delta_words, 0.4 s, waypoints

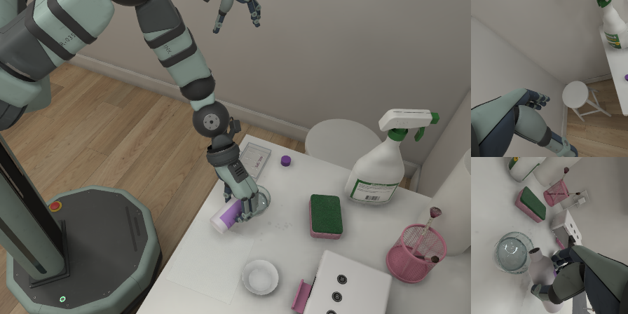R 16 683 437, -16 98 -15, 75 2 -66, 35, tips 14 15 104, 17 62 105, 4 63 105, -11 61 102. L 11 481 800, 0 100 0, -94 0 -35, 81, tips 13 10 103, 18 -89 104, 3 -89 105, -11 -90 102. Camera 1497, 1 77 64, 100 -2 0

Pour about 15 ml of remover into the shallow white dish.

R up 5 tipaway 9 tipright 9 close 15t501523494i500487497m500493498r500497499 L right 0 tipaway 0
